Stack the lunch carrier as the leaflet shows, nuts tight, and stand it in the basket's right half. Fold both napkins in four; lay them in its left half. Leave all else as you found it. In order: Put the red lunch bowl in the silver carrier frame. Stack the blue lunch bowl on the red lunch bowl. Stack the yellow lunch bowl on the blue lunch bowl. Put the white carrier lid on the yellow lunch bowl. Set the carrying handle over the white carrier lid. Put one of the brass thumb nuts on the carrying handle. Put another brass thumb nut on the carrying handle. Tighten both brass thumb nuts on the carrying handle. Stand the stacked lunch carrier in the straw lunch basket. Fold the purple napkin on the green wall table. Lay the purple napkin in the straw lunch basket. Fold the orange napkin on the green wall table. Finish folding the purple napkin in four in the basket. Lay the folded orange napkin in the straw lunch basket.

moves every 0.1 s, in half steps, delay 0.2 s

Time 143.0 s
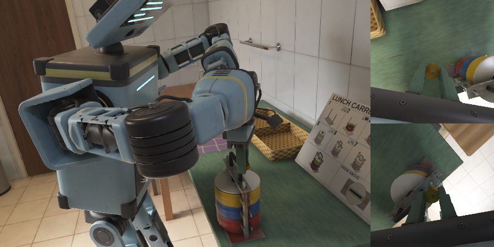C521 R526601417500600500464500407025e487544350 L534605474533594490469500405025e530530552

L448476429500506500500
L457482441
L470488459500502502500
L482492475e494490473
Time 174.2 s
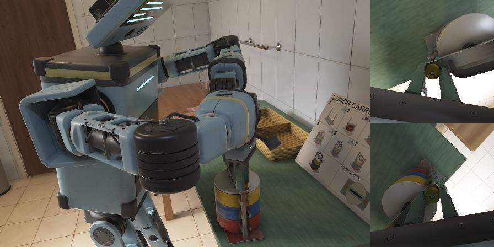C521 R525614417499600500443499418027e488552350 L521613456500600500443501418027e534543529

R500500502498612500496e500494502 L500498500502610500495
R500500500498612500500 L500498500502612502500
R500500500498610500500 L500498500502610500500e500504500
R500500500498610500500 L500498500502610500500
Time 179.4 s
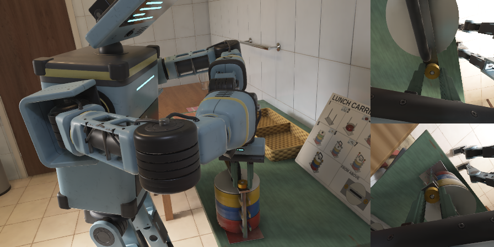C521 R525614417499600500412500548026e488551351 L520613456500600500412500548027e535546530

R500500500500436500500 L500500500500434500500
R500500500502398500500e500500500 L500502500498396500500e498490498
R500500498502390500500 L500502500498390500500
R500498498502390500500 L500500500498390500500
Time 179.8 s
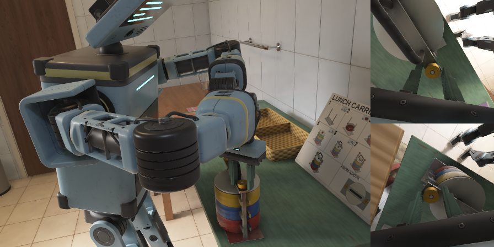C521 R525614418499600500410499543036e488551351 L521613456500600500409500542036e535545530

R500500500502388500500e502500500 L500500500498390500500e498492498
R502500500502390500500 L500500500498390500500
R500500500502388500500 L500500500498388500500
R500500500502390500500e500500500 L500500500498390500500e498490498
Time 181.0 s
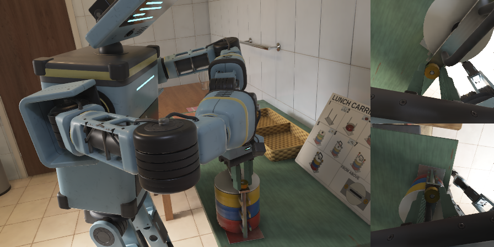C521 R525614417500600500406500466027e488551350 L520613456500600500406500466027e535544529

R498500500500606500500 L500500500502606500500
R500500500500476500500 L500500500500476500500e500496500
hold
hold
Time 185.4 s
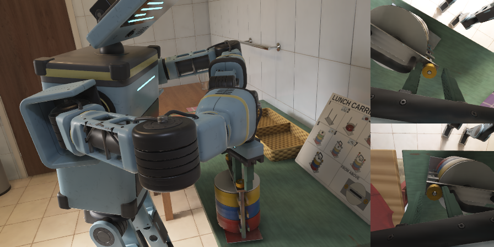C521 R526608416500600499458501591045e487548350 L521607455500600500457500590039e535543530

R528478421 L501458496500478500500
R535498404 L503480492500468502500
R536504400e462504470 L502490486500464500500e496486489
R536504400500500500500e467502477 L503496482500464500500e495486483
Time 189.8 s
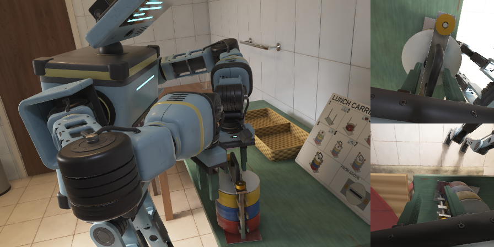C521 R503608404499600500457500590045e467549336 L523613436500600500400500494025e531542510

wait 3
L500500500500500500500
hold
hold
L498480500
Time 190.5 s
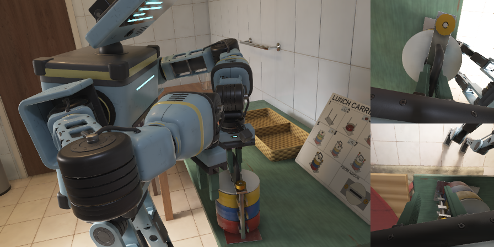C521 R503607404499600500457500590045e467549336 L523613436500600500400500495011e531542510

L498460500
L500436498
L501416504
L517426533e502464539
L535446562498498500500e510472566
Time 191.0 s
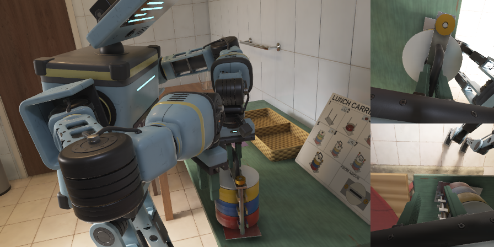C521 R503607404500600500457500590045e467549336 L523605436500600501400500495011e530538512

L548464582500496500500e512484583
L551468587502496500500e507486584
L551470587500496500500e503488587
L549474587e498494589
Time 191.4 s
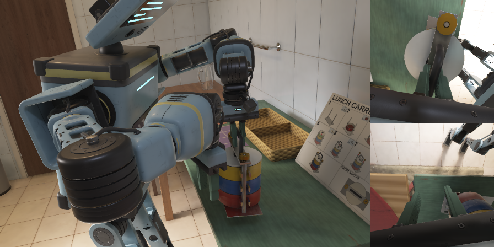C521 R503607404500600500457500590045e467549336 L531596450500600500400500493011e532534528

L549470587500496500500e493494584
L549470587500496500500e489494581
L549472587e488496577
L549472587500496500500e484498575
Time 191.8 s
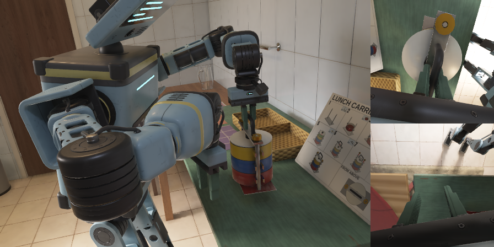C521 R503607404500600500457500590045e466549336 L542592469500600501400500491011e531533547

L549470587e479498570
L549470587498496500500e478498565
L549472587500496500500e477498559
L549474587500496500500e480502554
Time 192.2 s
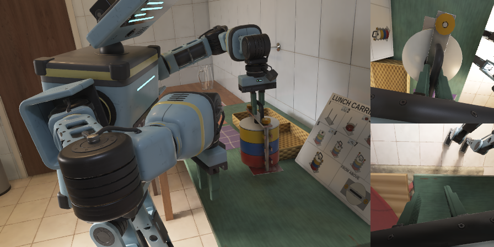C521 R503607404500600500457500590045e466549336 L553588489500600500401500489011e527534563

L550468585500496498500e476498549
L550470585e477498543
L549472587500496500500e480502537
L549480587500496500500e483506534
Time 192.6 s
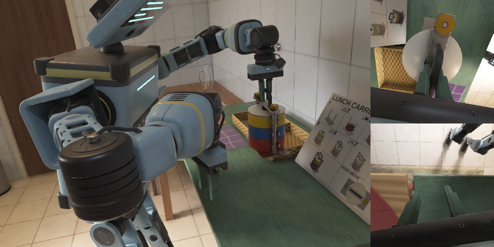C521 R503607404499600500457500590045e467549336 L564585508500600500401500486011e523535574

L549490587500496500500e484506528
L550492585500496498500e484506524
L550498585500496498500e489508519
L550506585e494512513
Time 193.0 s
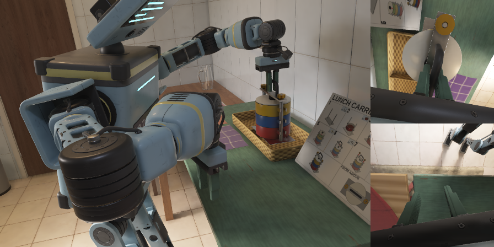C521 R503607404500600500457500590045e467549336 L575583528499600500401499484011e519537580

L546508580500496500500e497510508
L541504573e500508502
L532500556500498498500e500504500
L521496534e503502496
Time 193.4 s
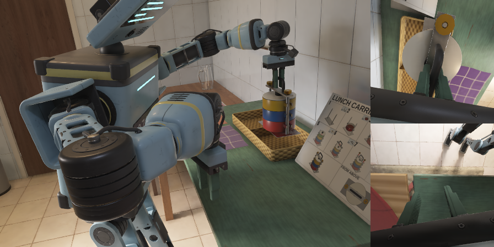C521 R503607404499600500457500590045e467549336 L586587546499600500402499481011e519540582

L508490513e501498496
Le500494498
hold
L499490496
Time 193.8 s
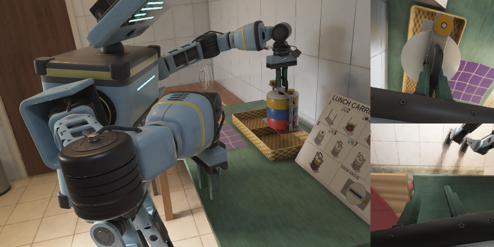C521 R503607404499600500457500590045e467549336 L590589554500600500402500481011e519540582

hold
hold
L496488497
hold
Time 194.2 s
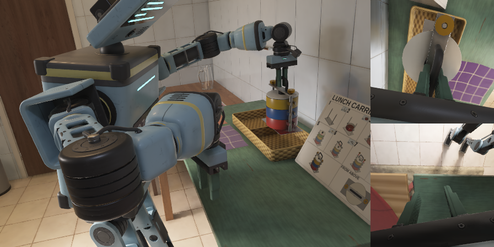C521 R503607404499600500457500590045e467549336 L590589553500600500402500481011e519541582

hold
hold
L501508494
L504528488500498500500
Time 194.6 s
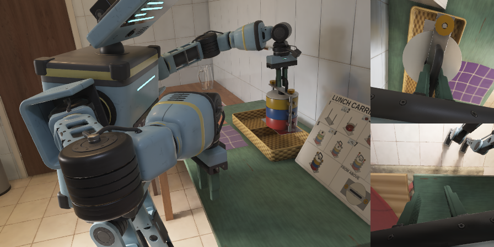C521 R503608404499600500457500590045e467549336 L590589553500600500402500481011e519541582

L503538490
L501534494e502512500
L498532498e500510500
L496532497e502512500
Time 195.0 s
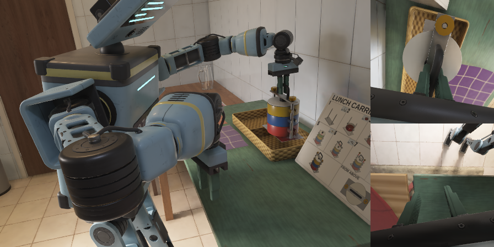C521 R503608404499600500457500590045e467549336 L592599552500600500402500480011e520545581

L498528498e502512500
L498526498e502512500
L498506500e500502500
Le498498500
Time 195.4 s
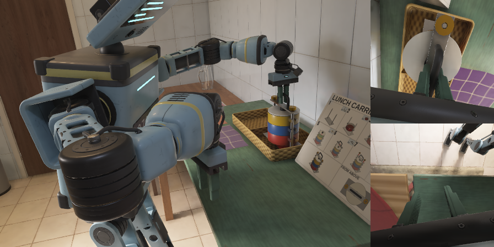C521 R503608404499600500457500590045e467549336 L591608552499600500402500480011e521548582

hold
hold
hold
hold
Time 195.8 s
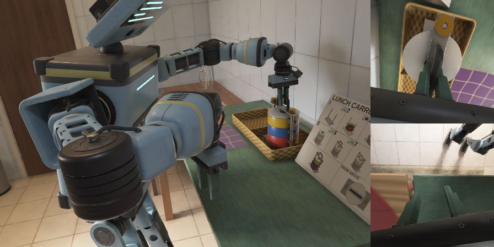C521 R503608404499600500457500590045e467549336 L591609552500600500402500480011e521549581

L498484498
L496484497
hold
hold
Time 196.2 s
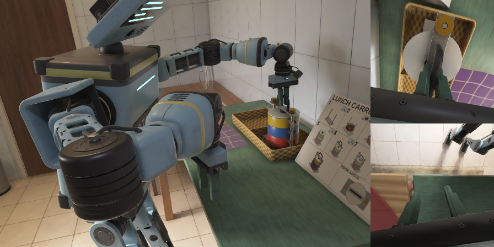C521 R503608404499600500457500590045e467549336 L591609552500600500402500480011e521549581

hold
L498488498
L498492498
L498498500
L498500500
L498498500
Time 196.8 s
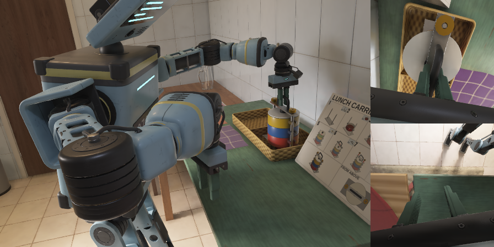C521 R503608404499600500457500590045e467549336 L591609551500600500402500480011e521549581

L498496498
L498498498
L496498499
L496502499
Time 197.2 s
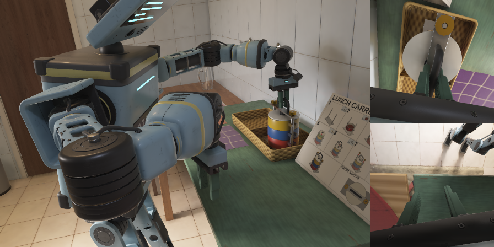C521 R503608404499600500457500590045e467549336 L591612552500600500402500480011e521550581

L498504500e502498498
L498488500500500500500
hold
hold
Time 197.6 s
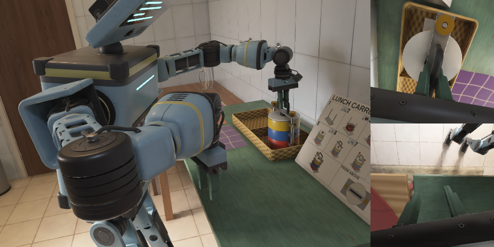C521 R503608404499600500457500590045e467549336 L591612552500600500402500480011e521550582

hold
hold
hold
L498500498500500500529
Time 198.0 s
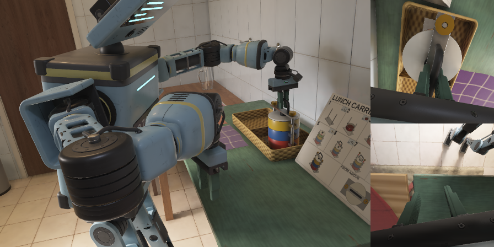C521 R503608404499600500457500590045e467549336 L591612552500600500402500480011e521550582

hold
L496502499502500500500
hold
hold
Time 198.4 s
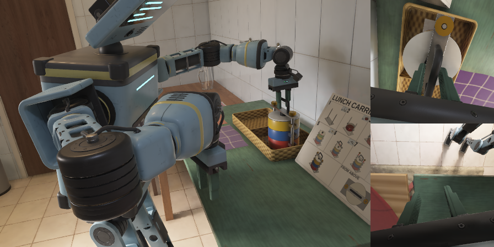C521 R502608404499600500457500590045e467549336 L591612551500600500402500480039e521550581

R507504505500496498500 L500484502
R514512512502490498500 L498458502500500500505
R527522524505482497500 L500432500
R539530534505474495500 L500416498
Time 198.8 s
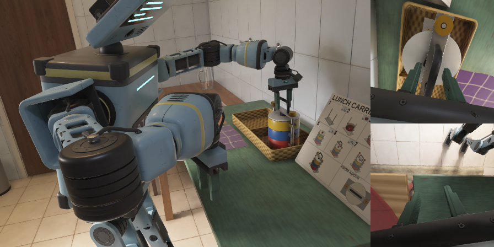C521 R504609405500600500455500589045e468550337 L591610551500600500402500480040e521549582

R547538540505470495500 L483430479498506500500
R550540542507468495500 L459458449494512499500
R550542542507468495500 L442486430492514499500
R550542542507468493500 L434500419492514501500e488496514
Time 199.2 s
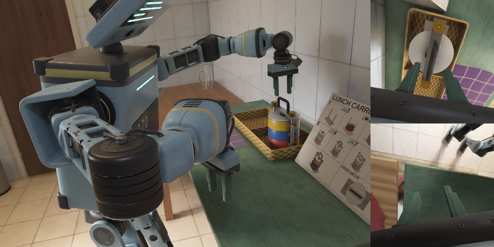C521 R512616413502600504438498578045e478554342 L589595548500600499402500483045e519544583

R550542544507468493500 L435522421492514501500e492502511
R550540544507468493500e537518534 L441542424492514501500e497514508
R550542542507468493500 L449568436492514501500e501528504
R552538542507466493500 L458578445490516500500e502532502
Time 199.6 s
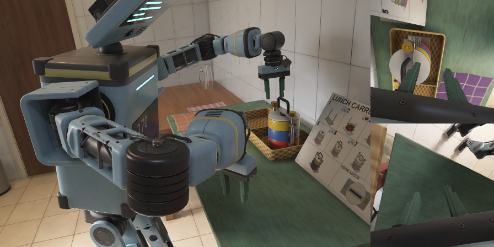C521 R523626422504599510420497561045e487559350 L575597531501600493400500493045e517545585

R550542544507466495500 L463590454490516502500e504536501
R548540544507468493500 L466590458492514501500
R544538541507470493500 L466594458492514501500
R541532537507474495500 L468590459492514501500
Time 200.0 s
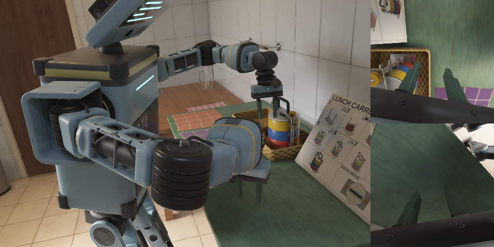C521 R534635432504598517408498538045e494565358 L566615519499599487400500505045e518553585

R530526527505480497500 L468586459492514501500
R522516517503486496500 L470582461492512501500e509534483
R511508508 L476564472494508499500
R504502503500498498500 L485544479496506499500
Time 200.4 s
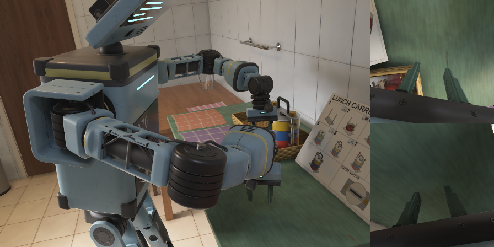C521 R542642439504598521402499521045e498570365 L558634510496598481401499515045e520562582

L489524490498504500500
hold
L500500500
hold
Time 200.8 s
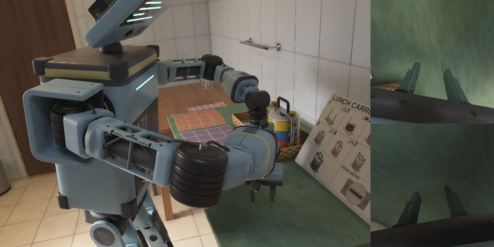C521 R542643440504597522402500519045e498570366 L555643506496598479402500519045e521565581

hold
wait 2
L504500503
hold
hold
